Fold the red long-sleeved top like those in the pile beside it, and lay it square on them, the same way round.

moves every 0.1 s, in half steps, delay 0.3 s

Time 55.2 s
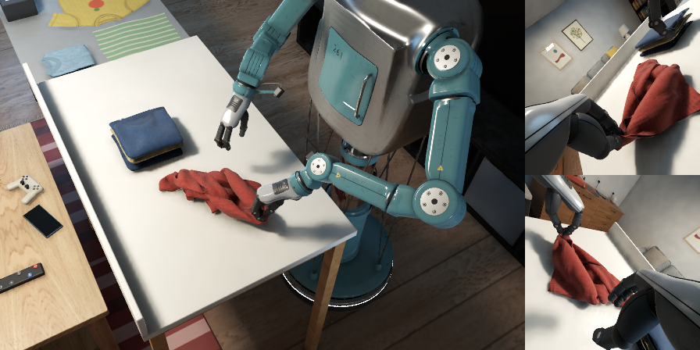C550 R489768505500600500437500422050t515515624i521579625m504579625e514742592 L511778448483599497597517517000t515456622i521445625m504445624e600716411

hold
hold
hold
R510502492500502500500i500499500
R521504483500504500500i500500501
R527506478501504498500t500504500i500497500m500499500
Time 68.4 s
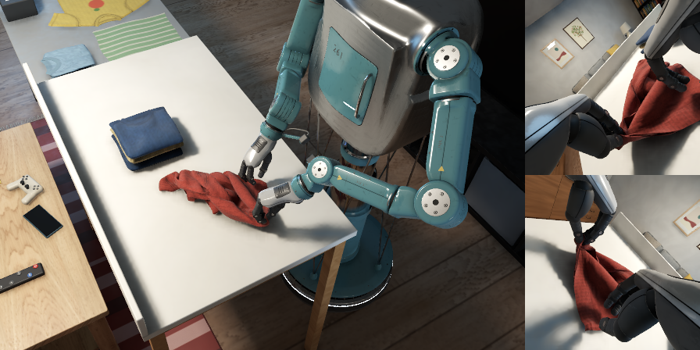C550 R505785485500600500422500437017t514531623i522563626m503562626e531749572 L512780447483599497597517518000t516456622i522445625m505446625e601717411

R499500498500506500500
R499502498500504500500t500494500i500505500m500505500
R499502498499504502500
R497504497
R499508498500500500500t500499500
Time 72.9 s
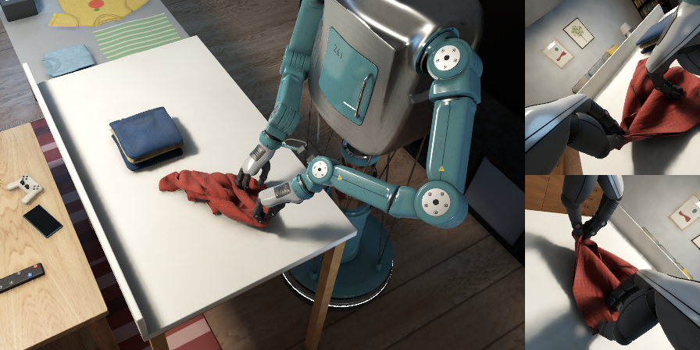C550 R503791483500600500419499442027t515526624i521568625m504568625e533749570 L512780447483599497597517518000t516456622i522445625m505446625e601717411

Rt502519494i500489497m500493498
Ri500491498
R500504500t500505499i500496499m500497500
R500504500t500498501i500500501m500500501
R500506500t499496502i500501501
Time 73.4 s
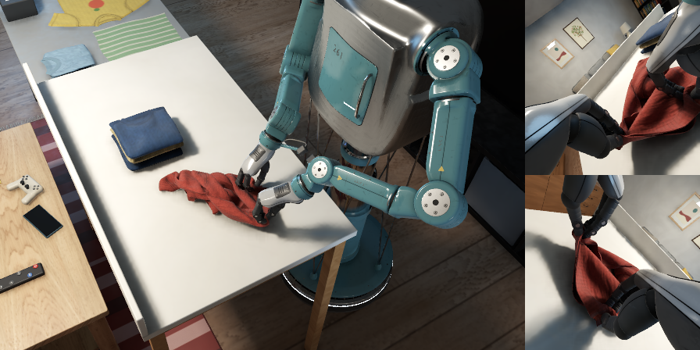C550 R503791483500600500419500442006t516540621i521559623m504563623e533749570 L512780447483599497597517518000t516456622i522445625m505446625e601717411

Rt499495502i500502501m500501501
Rt499495502i500503501
Rm500501502
Rt500495502i500504502m500502502
Rt500494502
R501506502t500493502i500504502
Rt500495501i500502501m500501501
R500506500t500496501m500500501
Rt500498501
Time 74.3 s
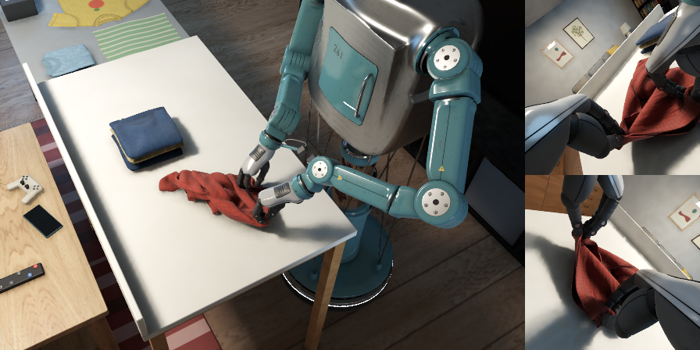C550 R503791483499600500419499442008t515537623i521559624m504561624e533749570 L512780447483599497597517518000t516456622i522445625m505446625e601717411

Rt500501500i500501500
R501506502t501512497i500494498m500497499
Rt502521492i500487495m500494497
Rt503524490i499485494m500492497
Rt503525487i499483493m500492497
hold
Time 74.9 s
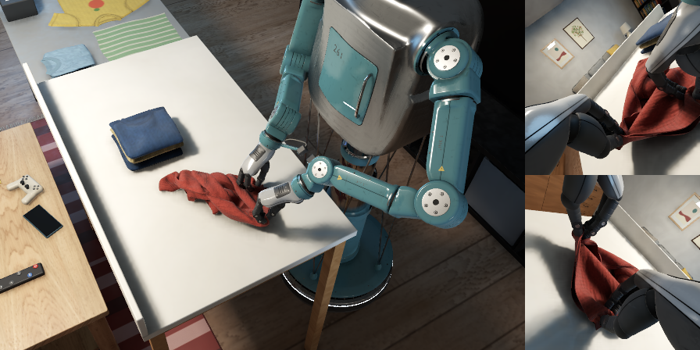C550 R503791483500600500419500442010t515535624i521559624m504560625e533749570 L512780447483599497597517518000t516456622i522445625m505446625e601717411

Rt503523489
R500506500t503524489m501495498
Ri499482493m501494498
Rt503526487i498481492
Rt504530483i496478489m500491496
Rt504531483i492482491m500490496
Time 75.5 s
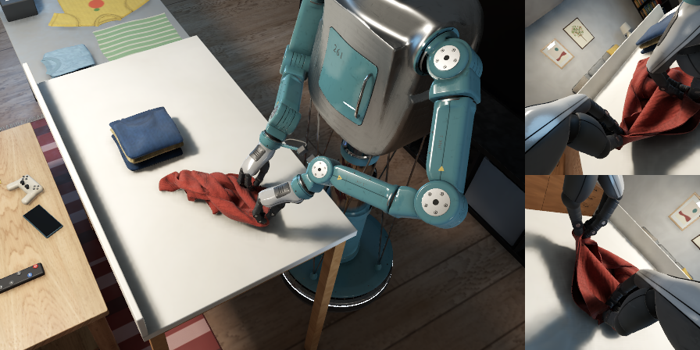C550 R503791483500600500419500442000t516542622i521556624m504554623e533749570 L512780447483599497597517518000t516456622i522445625m505446625e601717411

hold
Rt506530483i495480490
Ri496478489m501489495
Rt507531483
Rt507531482
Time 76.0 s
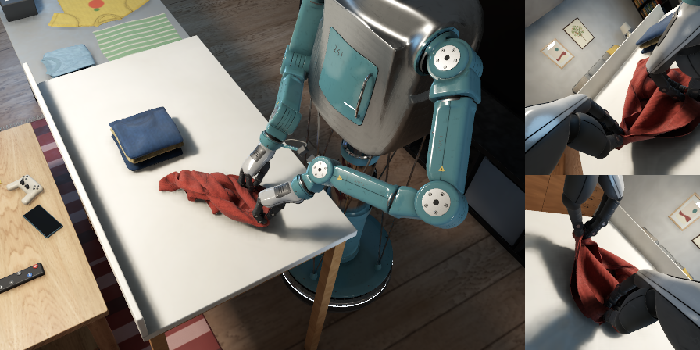C550 R504791482500600499419499442000t514545622i523554624m504555624e533749570 L512780447483599497597517518000t516456622i522445625m505446625e601717411

Ri497477488m500488494
hold
R497502503 L498498499
R495494505499498502500
R493486504499496502500 L498494501
R493480502498496501500 L498492501
R491476502497496503500 L498490501
R491474502497494503500 L498488501
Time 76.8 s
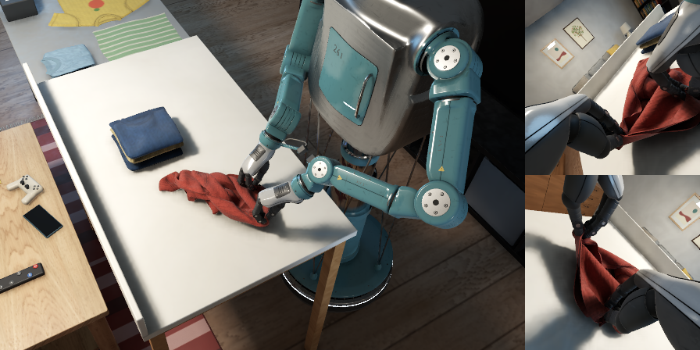C550 R503791483500600500419500441000t513544622i521554625m503555624e533749570 L512780447483599497597517518000t516456622i522445625m505446625e601717411

R489470501499494504500 L496486501
R489468501499494504500 L494484500
R489464501497494503500 L494482500
R487462503495496503500 L496480501499500502500
R485460502495496505500e470492511 L496476501499500504500
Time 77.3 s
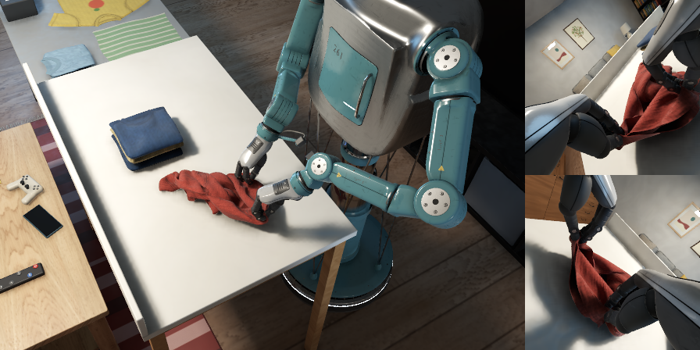C550 R501784483497600497422496437000t513544622i521554625m503555624e531749572 L511777448483599497597517518000t516456622i522445625m505446625e600716411

R485456502494496507500e455488513 L494472500498500506500
R483452502494494507500e460488512 L491468502498500506500
R483450502494494507500e473490507 L489466503498500506500
R481448503494496507500e478492504 L489460501500500508500
R479446503492496506500e478492504 L489456501500500508500
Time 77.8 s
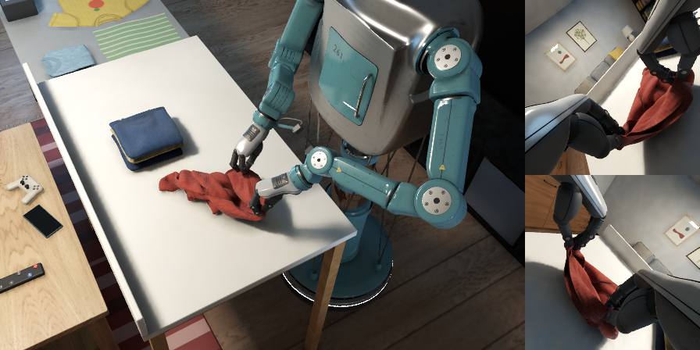C550 R497774484492599493425490434000t513544622i521554625m503555624e524747574 L509771448481598496596520518000t516456622i522445625m505446625e599714410

R477442502492496508500e477490502 L487452501498500508500
R477442500494494509500 L485448502498500508500
R477440500494494507500 L485444502498500508500
R475438500492496506500 L485442500498500506500
R475438500492496508500 L483442502498500506500e484476491
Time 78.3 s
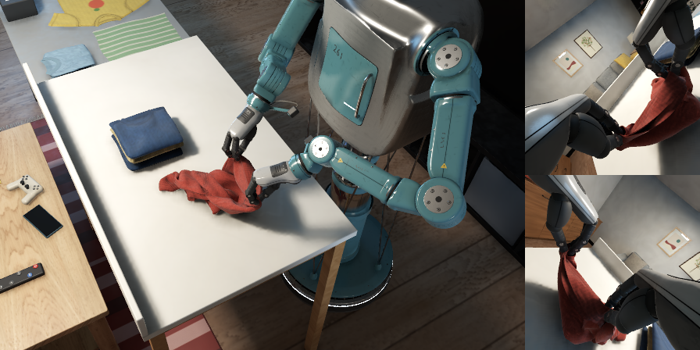C550 R492759484487598486429481432000t513544622i521554625m503555624e517744575 L506760448474596495595526518000t516456622i522445625m505446625e598711409

R475438500494496507500 L481438501500500508500
R475438500494496507500 L483436502500500508500
R475438500494496507500 L483436502498500506500
R475440500494496507500 L483438502498500506500
R473440499492496506500 L483438502498500506500
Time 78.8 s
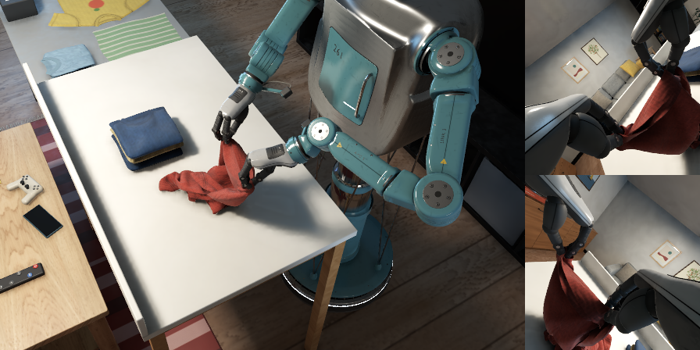C550 R486744484481596479434472431000t513544622i521554624m503555624e510741574 L502746449469595494593532518000t516456622i522445625m505446625e595706407

R475442500494496507500 L484438500498500506500
R478446498495496505500 L484440500498500506500e479470494
R478448498495496505500 L484442500498500506500
R478450498495496505500e471476492 L485446502
R482454499497498505500 L485450500501500504500
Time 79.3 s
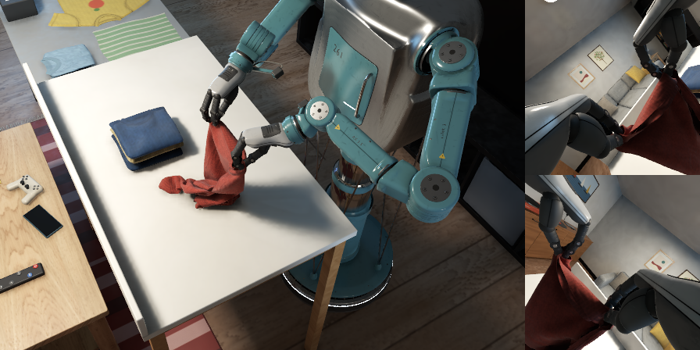C550 R479728483477594473438465430000t512544622i521554624m503555624e503736571 L497729449463593493591538517000t516456622i522445625m505446625e590701406

R484460500497498503500 L488454499501500504500
R488474499498498501500 L492470500
L496488501
R500498500
hold
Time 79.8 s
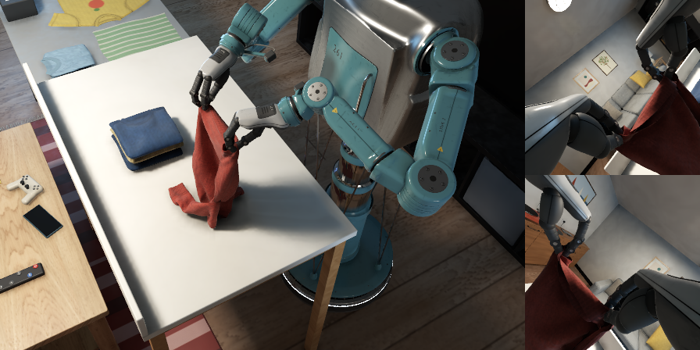C550 R473714483474591468442459430000t512544622i521554624m503555624e496730568 L492713449459591492589542517000t516456622i522445625m505446625e585695405

hold
R500500500
R500496500 L502496501
R500484500e507488498 L502484501e501512511
R500466500e513474497 L500466500498500501500e501514519
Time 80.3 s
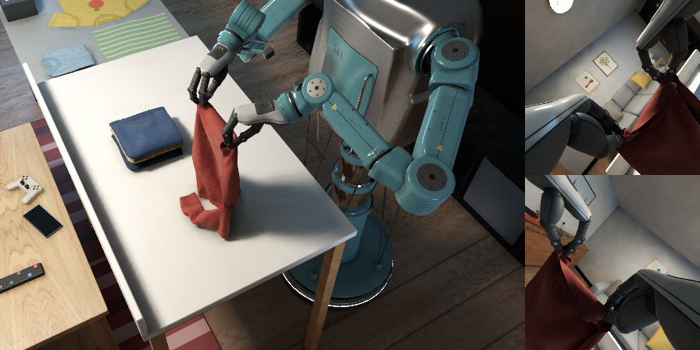C550 R472712482474591468442458430000t512544622i521554624m503555624e496729567 L492711449459591492589542517000t516456622i522445625m505446625e584694405

R502454501e514462495 L500454500e501502521
R502446501499500502500e508456492 L502446501e499492520
R499448502e506456493 L500448500e499488518
R498454499e507458496 L500454500e498484516
R500462500e509462498 L500462500e500482515
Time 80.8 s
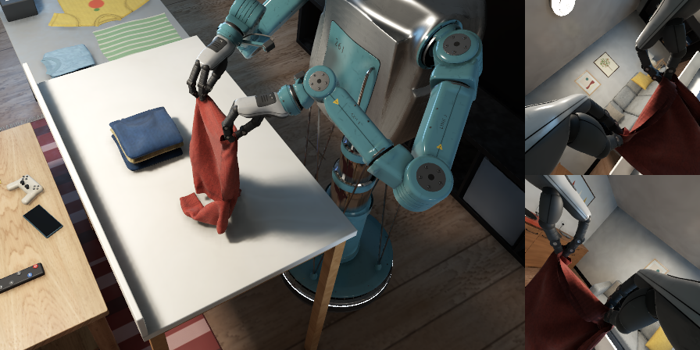C550 R472706482474591468442458430000t512544622i521554624m503555624e497724566 L492705449458590492589543517000t516456622i522445625m505446625e584695408

R500462500e509462498 L500462500e500482515
R500462500e509462498 L500462500500500500500e500484516
R500462500e509462498 L498462499e499486518
R500470500e512466501 L498470499e503490521
R500484500e512480501 L500484500e503504521
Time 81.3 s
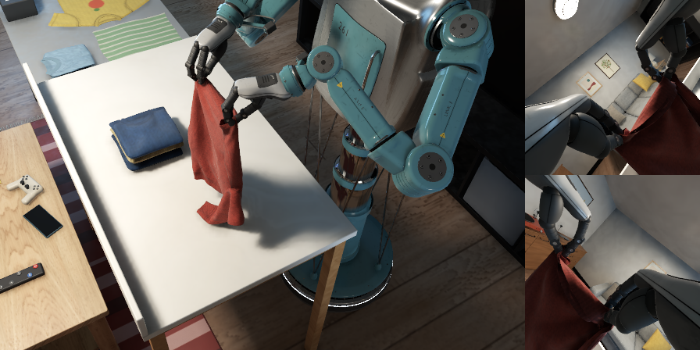C550 R472695483473591468443458430000t512544622i521554624m503555624e499713565 L492694449458590492589543517000t516456622i522445625m505446625e584691413

Re508494500 Le502510515
hold
R498498499
hold
hold
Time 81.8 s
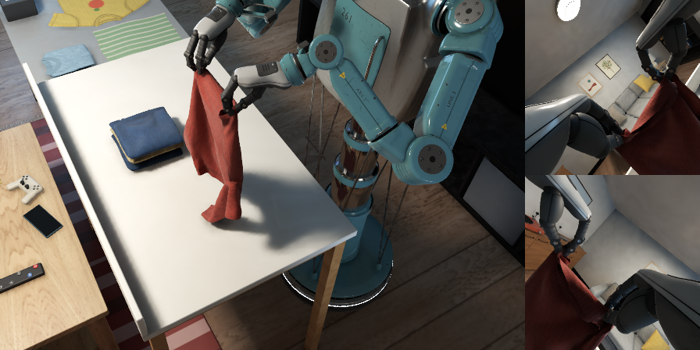C550 R472688483473591468443458430000t512544622i521554624m503555624e502707565 L492687449458591492589542517000t516456622i522445625m505446625e584690418

R498496499501494498500 L501496502
R496492501499488496500 L502492507500498500500
R493490502499484496500 L502490509
R493490502500482494500 L504490509500498500500
R494488500500480494500i498477488 L504490509500496500500
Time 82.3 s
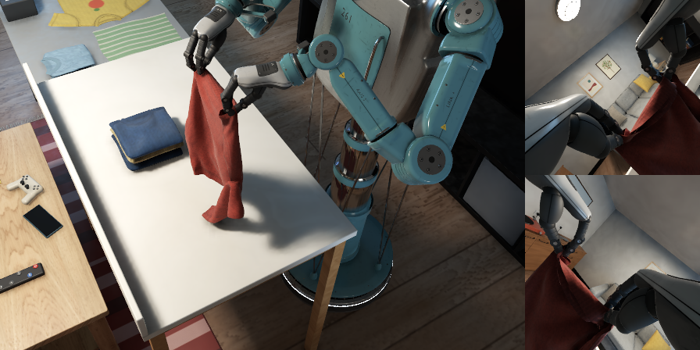C550 R472687482474591467443458429000t512544622i521554624m503555624e502706565 L492686449458590492589543517000t516456622i522445625m505446625e584690418

R492486500497480495500 L504488509
R492488500497478495500 L503488511500498500500
R491488502500476494500 L505488514500496500500
R489486501500476492500 L505486514
R490484499498474491500 L505486514500496500500
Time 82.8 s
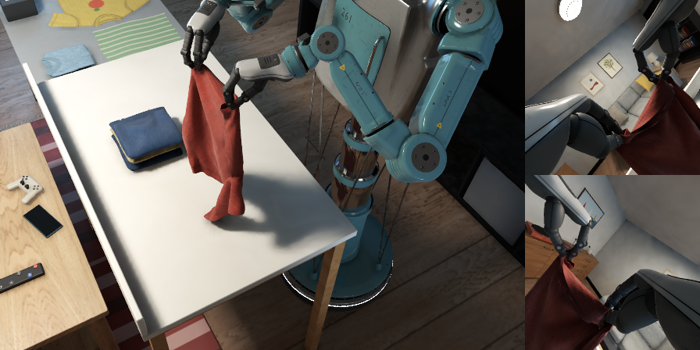C550 R470684482484592463454460421000t513544622i522553624m503555624e498703567 L493684451458590491588543519000t516456622i522445625m505446625e581689419

R490484499498474493500 L505486512500496500500
R489484501498474493500 L505486514500496500500
R487486501498472491500 L505484514501496498500
R487486501498472491500 L507484514501496498500
R488484499498472491500 L506486516500496500500
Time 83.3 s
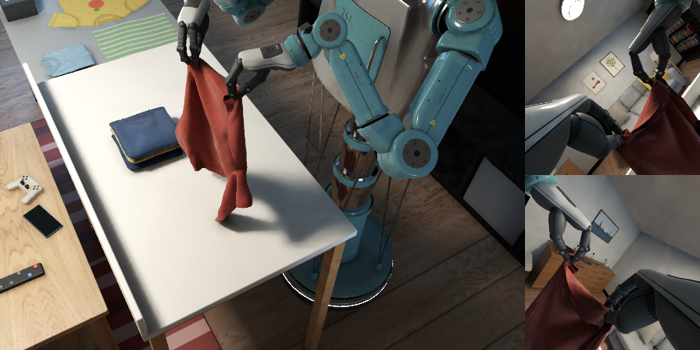C550 R469681482498592460469462413000t513544622i522553624m504555624e493698568 L494681454459590490588543522000t516456622i522445625m505446625e577688420

R490484499498472491500 L504486516500496500500
R490484499498472493500 L505484514500496500500
R490484499498472493500 L505484514500496500500
R490486499500472494500 L505486514500496500500
R490486497500474494500 L505486514500496500500
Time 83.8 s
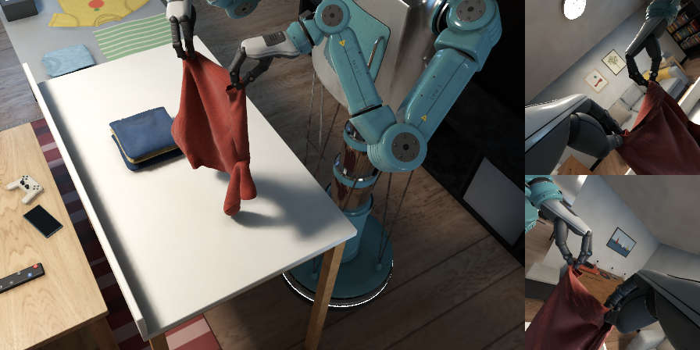C550 R466677482517590461491462408000t513544622i522553624m504555624e488691565 L496676459460591488587542525000t516456622i522445625m505446625e572686423

R492486498498476493500 L505486512500496500500
R492486500498476493500 L505488512500496500500
R492488500500478494500 L505488512
R492488498500478494500 L503488511500498500500
R492490498500480494500 L504488509500496500500
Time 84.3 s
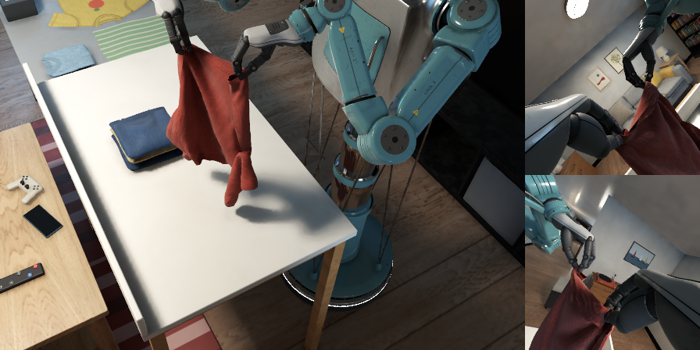C550 R464673482532588466512460409000t513544622i522553624m504555624e484682560 L497672462460591487586542529000t516456622i522445625m505446625e567684425

R492490498499482496500 L504490509
R494492498501484496500e491454487 L502492509500498500500
R496492499501486496500 L502492507
R496494501 L501496502500498500500
L502498501
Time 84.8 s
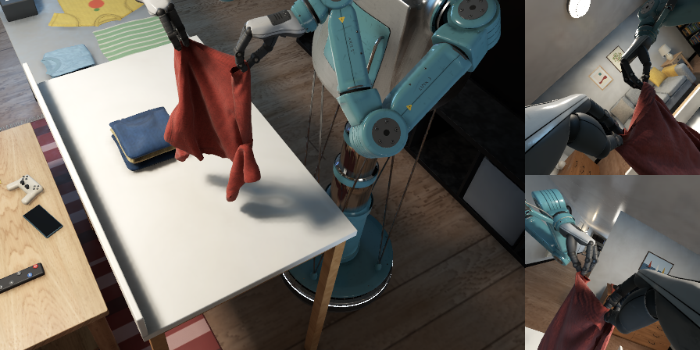C550 R462670482543586472527458413000t513544622i522553624m504555624e482671553 L498670465460591486585542531000t516456622i522445625m505446625e563682428

hold
hold
hold
hold
hold
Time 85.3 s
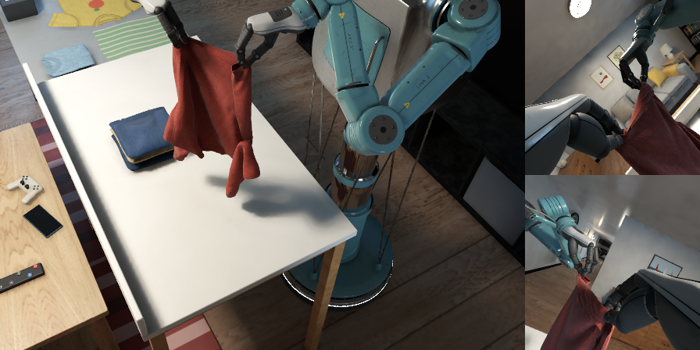C550 R462669482546585475532458415000t513544622i522553624m504555624e481665552 L498669466460591485585542532000t516456622i522445625m505446625e561681429

hold
hold
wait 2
R500500500498498499500
hold
R500500500500500500500
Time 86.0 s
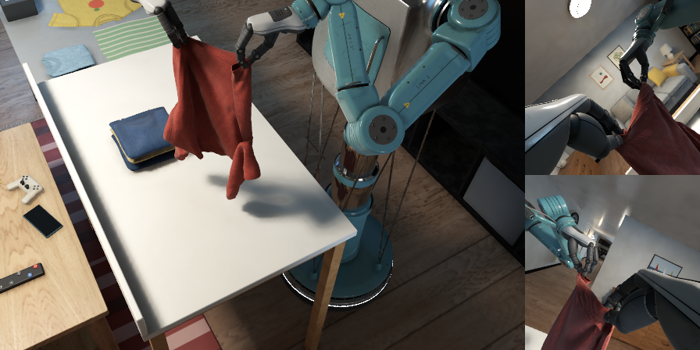C550 R462669482546585475531458415000t513544622i522553624m504555624e481665552 L498669466460591485585542532000t516456622i522445625m505446625e561681429

hold
hold
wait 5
B499499505
B498498515
B497497527
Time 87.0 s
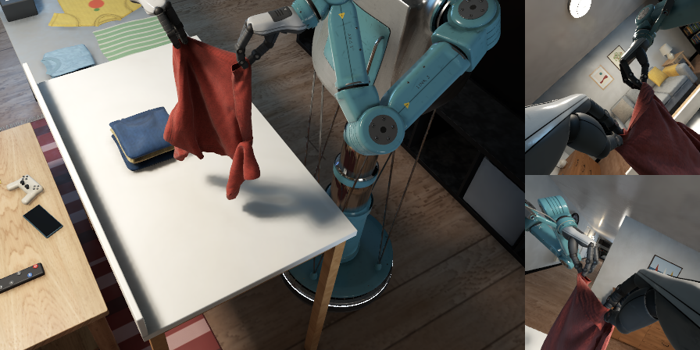C550 R462669482546585475532458415000t513544622i522553624m504555624e481665552 L498669466460591485585542532000t516456622i522445625m505446625e561681429

B496496538
B495495548
L500500500 B494494556
B494493564
B493492570
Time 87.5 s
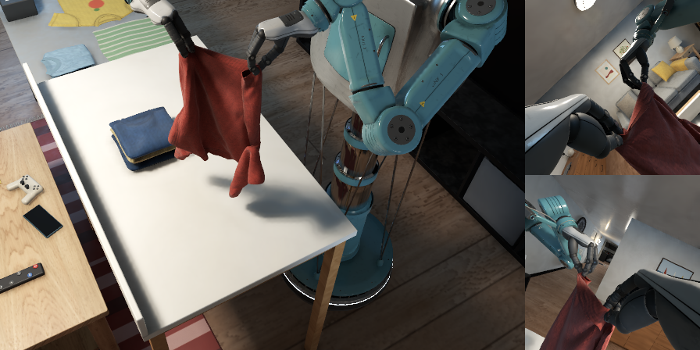C550 R466669474548585479538458418000t513544622i522553624m504555624e480665545 L504669461462591482582542538000t516456622i522445625m505446625e570681429

B492492574
B492492576
B492491577
B492491576
B492492573
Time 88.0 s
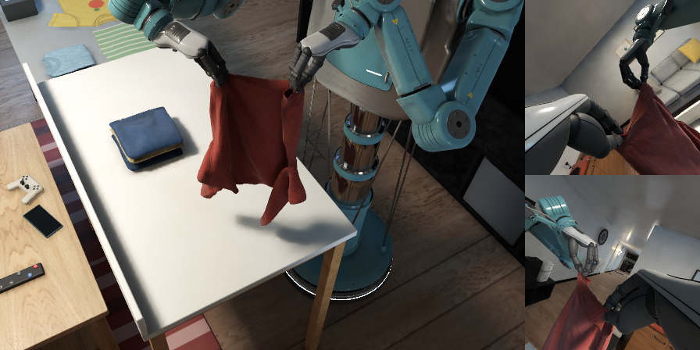C550 R487669449552585493559458431000t513544622i522552624m504555624e481665524 L527669447468591472568542560000t515456622i522445625m505445625e596681433

B493493568
B494493562
B495494554
B495495545
B496496535
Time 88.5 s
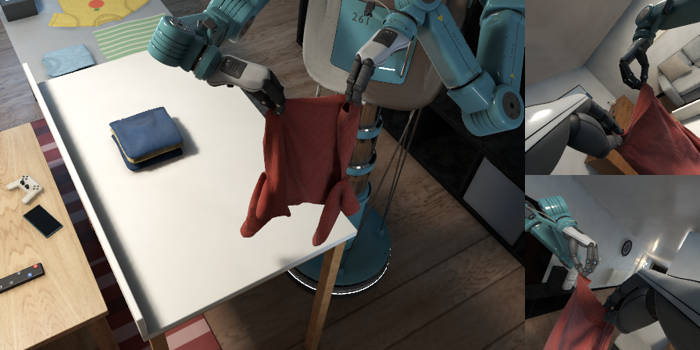C550 R515669431552585508576458451000t512544622i522552624m503555624e488665501 L554669440477591465549542576000t515456622i522446625m505445625e624681446

B497497524
B499499513
hold
hold
hold
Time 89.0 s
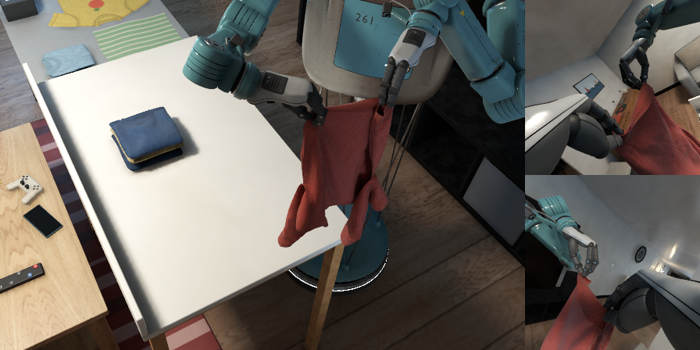C550 R530669425550585515582458462000t512544622i522552624m503555624e495665489 L567669439482591462538542582000t515456622i522446625m505445625e638681456

hold
hold
hold
hold
hold
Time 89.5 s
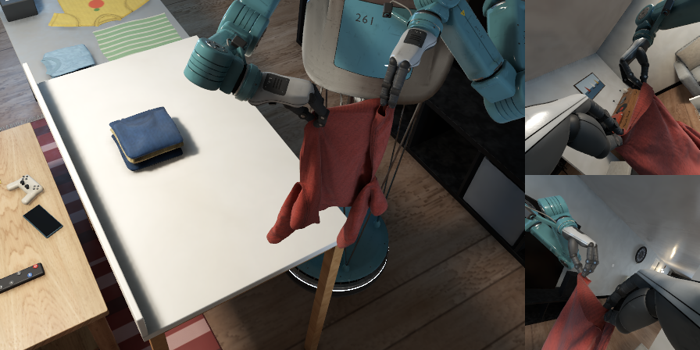C550 R530669425551585515582458462000t512544622i522552624m503555624e495665488 L567669439482591462538542582000t515456622i522446625m505445625e638681457

hold
hold
hold
hold
hold
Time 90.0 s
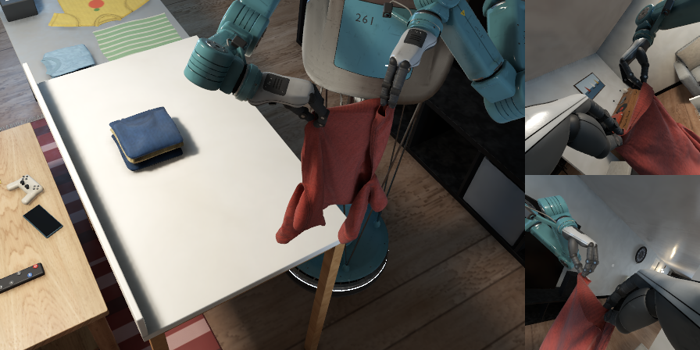C550 R530669425551585515582458462000t512544622i522552624m503555624e495665488 L567669439482591462538542582000t515456622i522446625m505445625e638681457

hold
hold
hold
hold
hold
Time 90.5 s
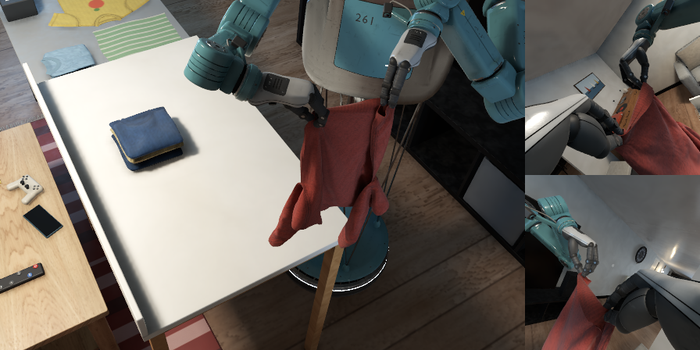C550 R530669425551585515582458462000t512544622i522552624m503555624e495665488 L567669439482591462538542582000t515456622i522446625m505445625e638681457

hold
hold
hold
hold
hold
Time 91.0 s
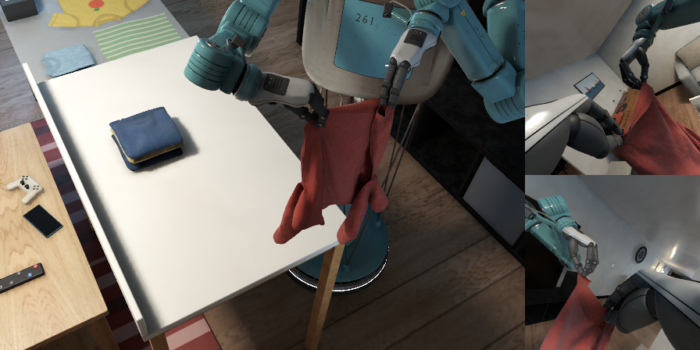C550 R530669425551585515582458462000t512544622i522552624m503555624e495665488 L567669439482591462538542582000t515456622i522446625m505445625e638681457

hold
hold
hold
hold
hold
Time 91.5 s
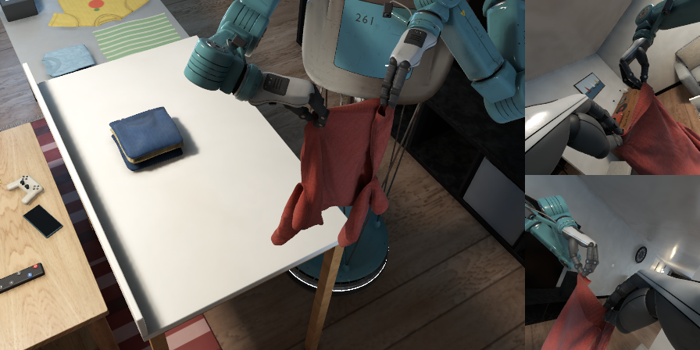C550 R530669425551585515582458462000t512544622i522552624m503555624e495665488 L567669439482591462538542582000t515456622i522446625m505445625e638681457

hold
hold
hold
hold
hold
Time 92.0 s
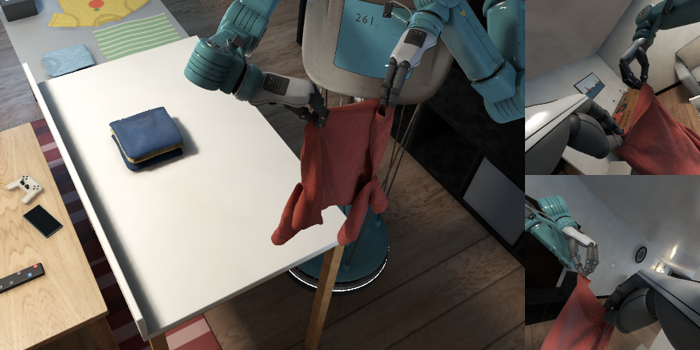C550 R530669425551585515582458462000t512544622i522552624m503555624e495665488 L567669439482591462538542582000t515456622i522446625m505445625e638681457

R498500499 L498500499
R493502494498502499500 L491504495
R485506488496506501500 L482510491500502500500
R479510484493508502500 L475514487
R478510482493510502500 L473514486500502500500
R476514481493510502500 L471516486500504500500
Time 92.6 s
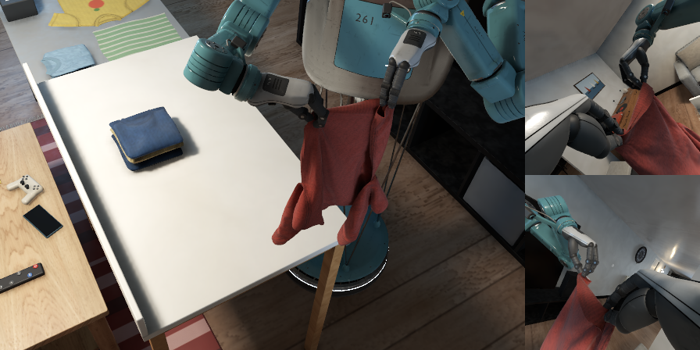C550 R529669424551585514582458461000t512544622i522552624m503555624e495665488 L567669438482591462538542582000t515456622i522446625m505445625e638681457

R476518481493512502500 L471520486
R476520481491512502500 L471524486500504500500
R476522481491512502500 L473526486
R477526484491514502500 L475528487500504500500
R481528487491514502500 L478530488500504500500
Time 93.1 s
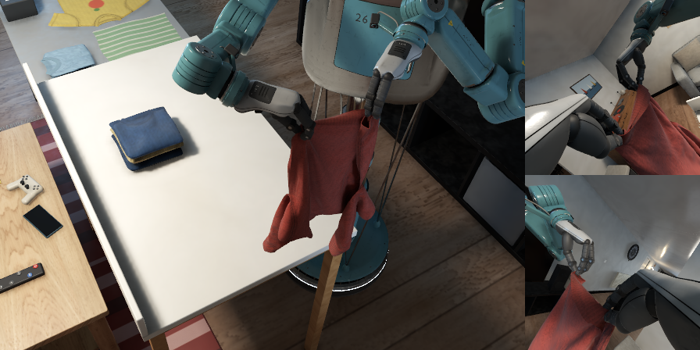C550 R524673419550586505579457457000t512544622i522552624m503555624e493665489 L559673435482591462540542581000t515456622i522446625m505445625e636683458

R484530490491514502500 L484532491499504502500
R486532490491512502500e485530519 L487534494499504502500
R488536493493510502500 L491536495
R489538493 L491538495500502500500
R491540495498504499500 L492540498500502500500
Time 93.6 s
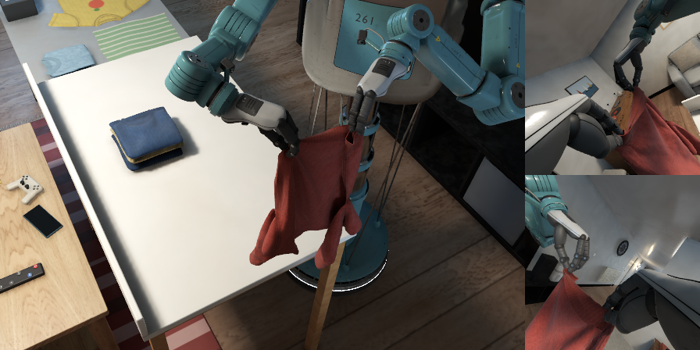C550 R518680414548587492574454451000t512544622i522552624m503555624e490672492 L553681431480591463543542580000t515456622i522446625m505445625e635686460

R493540496498504499500 L494540498500502500500
R495542497498504501500 L494538498e512512507
R495542497499504502500 L494538498500502500500
R496542499499504502500 L497536497
R498538499499504502500 L498534499500502500500
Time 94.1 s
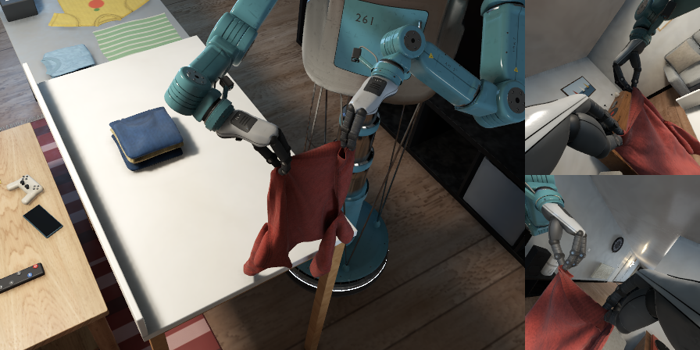C550 R515690412547587486571453448000t512544622i522552624m503555624e489678496 L551691430479591463545542579000t515456622i522446625m505445625e637692462

R498534499 L500532500
R498528499498502501500 L500526500
R500518500 L500516500
hold
R500500500
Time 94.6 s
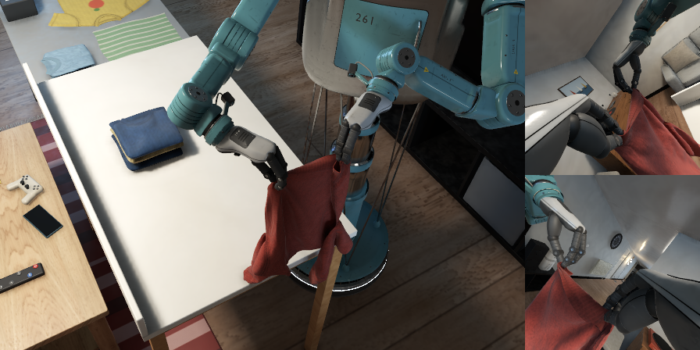C550 R514700412546587484570453446000t512544622i522552624m503555624e489682497 L550701430479591464546542578000t515456622i522446625m505445625e640695465

hold
hold
B494494500
B484483500
B474472499
